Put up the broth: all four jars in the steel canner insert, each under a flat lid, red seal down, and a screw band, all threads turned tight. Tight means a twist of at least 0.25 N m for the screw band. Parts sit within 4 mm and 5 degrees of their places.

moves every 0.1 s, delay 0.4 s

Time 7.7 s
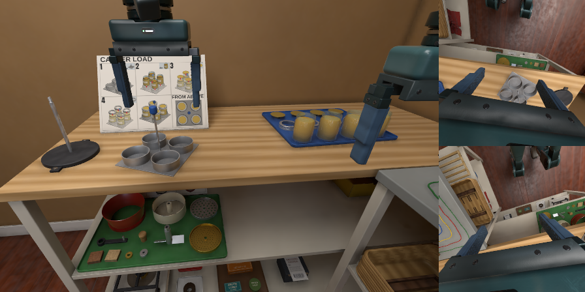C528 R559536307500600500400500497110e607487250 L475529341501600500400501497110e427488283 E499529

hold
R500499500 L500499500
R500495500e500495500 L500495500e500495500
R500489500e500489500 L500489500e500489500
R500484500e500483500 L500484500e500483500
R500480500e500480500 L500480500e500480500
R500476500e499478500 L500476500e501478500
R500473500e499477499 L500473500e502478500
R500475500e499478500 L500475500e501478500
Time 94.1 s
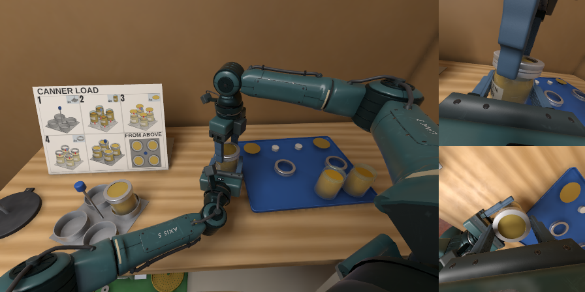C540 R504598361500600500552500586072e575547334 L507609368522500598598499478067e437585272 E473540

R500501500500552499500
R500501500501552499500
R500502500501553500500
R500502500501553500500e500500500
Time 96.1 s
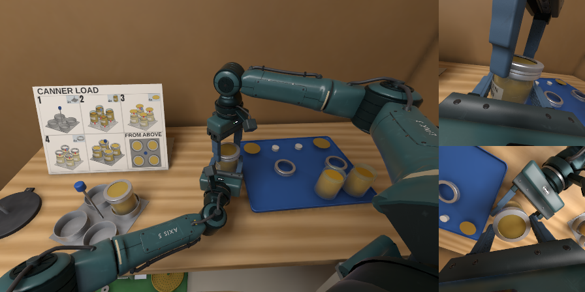C540 R504599360499600499418499442072e575548334 L507609368522499598598499478067e437585272 E473540

R501501500500552499500
R501501500500552499500
R500501500500552499500
R500501500500553499500e498499501
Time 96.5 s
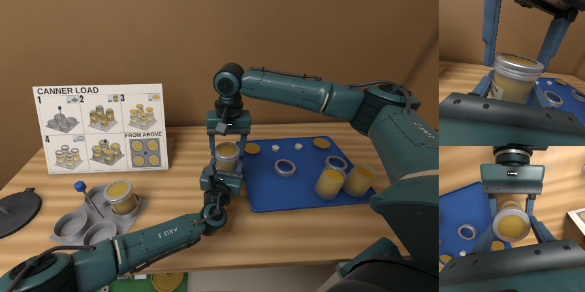C540 R504599360499600500401499515072e575549334 L507609368522500598598499478067e437585272 E473540

R500500500500553499500
R500500500501552499500
R500501500501548499500
R500501500500531500500
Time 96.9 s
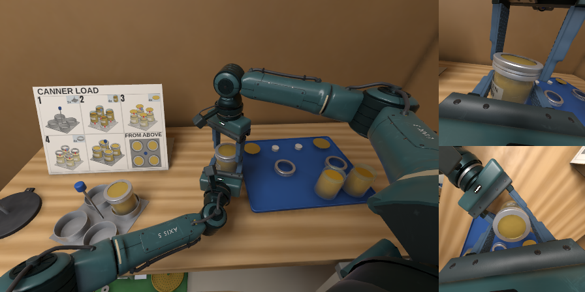C540 R504599360500600500439500579072e575550334 L507609368522500598598500478067e437585272 E473540

hold
hold
hold
R500500500501500500510
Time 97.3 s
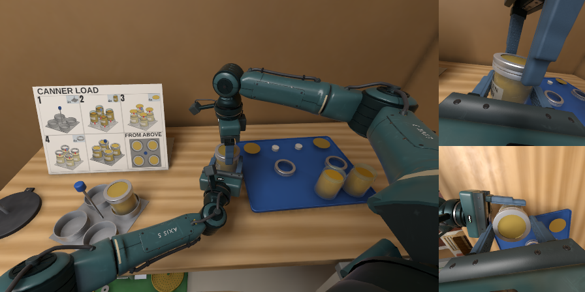C540 R504599361500600499499501600072e574550334 L507609368522500598598500478067e437585272 E473540

R500500500501500500509
hold
hold
hold
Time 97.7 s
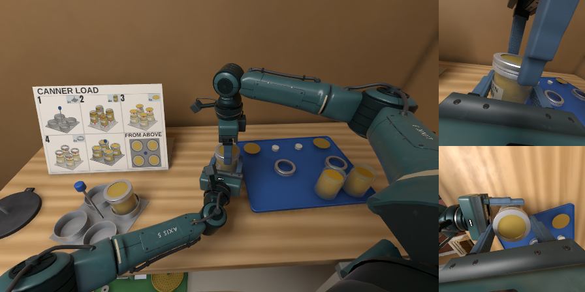C540 R504599361500600500500500600078e574550334 L507609368522500598598500478067e437585272 E473540

hold
R500500500499479500500
R500500500499457501500e501496500
R500500499500447501500
R500499499500447501500
R500499500500447500500
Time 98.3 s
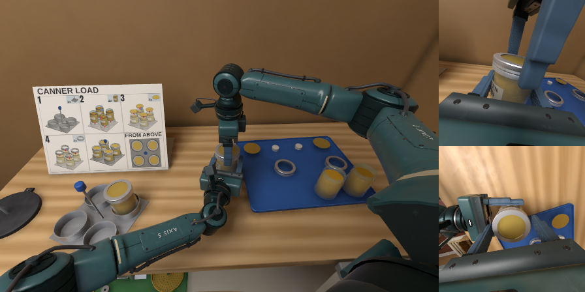C540 R504599361500600500489500599081e574551334 L507609368522500598598500478067e437585272 E473540

R500499500500447501500
R500500500500447501500e501497500
R500500500500447500500
R500499500500446500500
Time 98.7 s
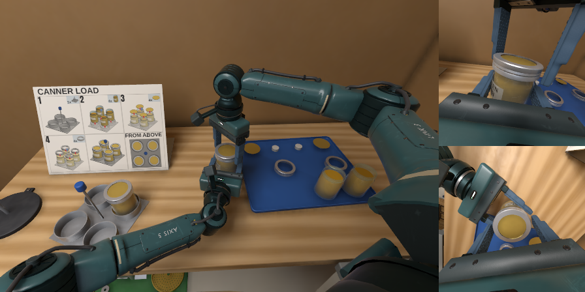C540 R504599361500600500423500563081e575550334 L507609368522500598598500478067e437585272 E473540

R500499499499446500500
R501500499499447501500
R500500500500447501500e501497500
R500500500500447501500
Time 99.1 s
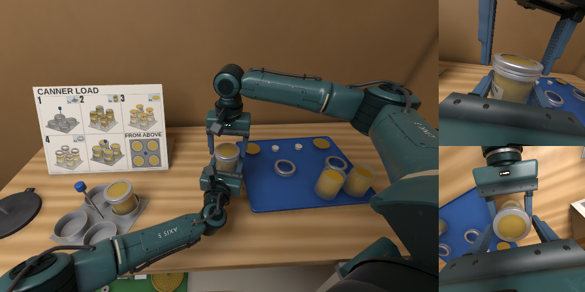C540 R504599361500600500400500490081e575549334 L507609368522500598598500478067e437585272 E473540

R500499500500447500500
R500499499500447500500
R500499499500450500500
R500500500500468500500
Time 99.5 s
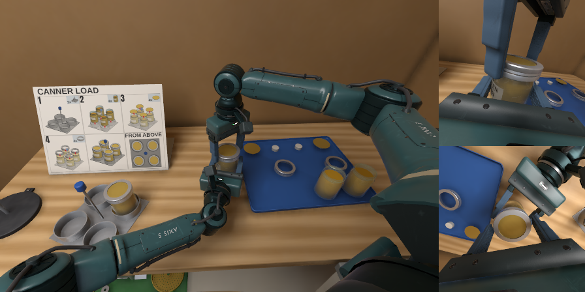C540 R504599361499600500436499423081e575548334 L507609368522500598598500478067e437585272 E473540

R500500500e501497500
Re501497500
hold
R500500500500500500460
